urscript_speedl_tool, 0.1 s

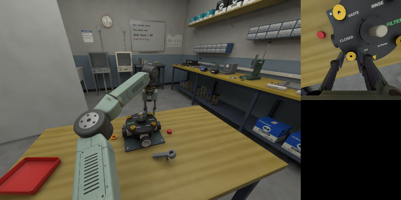R -3 352 566, 0 100 0, -100 0 5, 35. Base. Camera 468, 0 43 90, 100 0 0

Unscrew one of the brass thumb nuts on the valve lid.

speedl(in_tool([0.004, -0.001, 0.000, 0.00, 0.00, 0.42]), a=5)
rq_move(216)
set_base([0.000, 0.000, 0.00])
